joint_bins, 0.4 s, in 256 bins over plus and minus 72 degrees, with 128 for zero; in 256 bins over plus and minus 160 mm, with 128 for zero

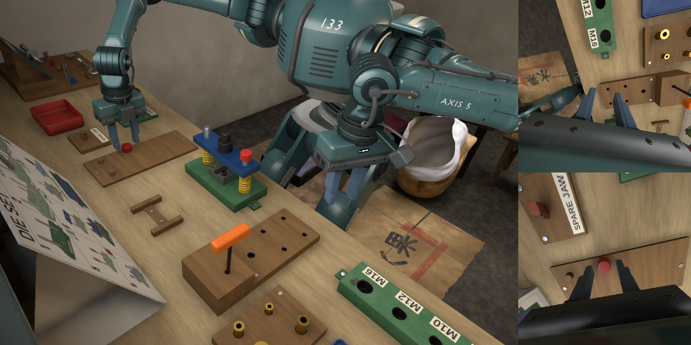R joints 103 46 -120 97 -82 69 -43, 479 -243 37, 0 0 -100, -100 -1 0, 41. L joints 119 75 -107 126 102 -94 -63, 343 305 165, -1 0 -100, 92 -39 -1, 32. Torso joints 350. Base. Camera 796 547 573, -57 -55 -61, -74 67 7

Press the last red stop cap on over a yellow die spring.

126 128 127 128 126 125 128 2 128 128 128 128 128 128 128 75 128 128 128 128
